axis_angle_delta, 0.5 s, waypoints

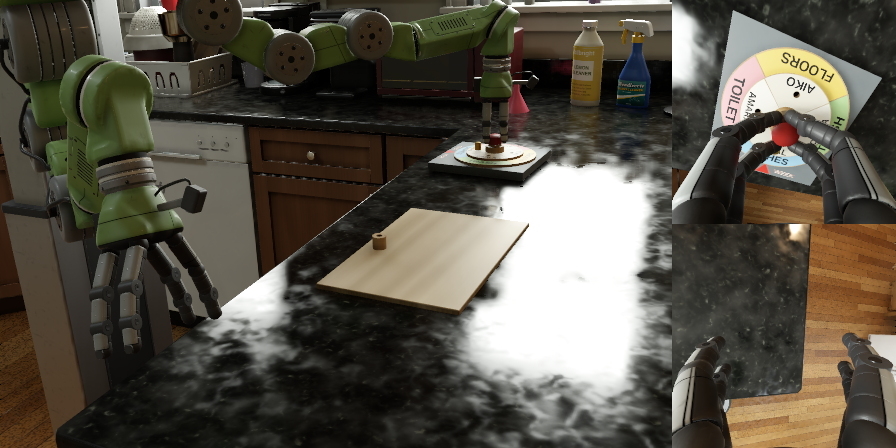R 432 -442 117, 30 -22 -93, 5 -97 24, 126, tips 18 -74 147, 18 74 147, -18 74 147, -18 -74 147. L 526 627 69, 0 0 -100, 23 -97 0, 1, tips 21 8 144, 18 -9 145, -18 -9 145, -18 12 146. Base. Camera 917 -981 483, -42 84 -35, 90 43 -5

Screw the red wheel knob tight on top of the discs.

right position: 0.0 -0.1 0.0; rotation: 0.95 0.30 0.03 0.1; index: 0.0 0.0 0.0; middle: 0.0 0.0 0.0
left position: 0.0 -0.1 0.2; rotation: -0.01 0.00 1.00 42.7; gripper: 2.2; thumb: -0.3 1.2 0.3; index: 0.0 -1.0 0.2; middle: 0.0 -1.0 0.3; ring: 0.0 0.7 0.2
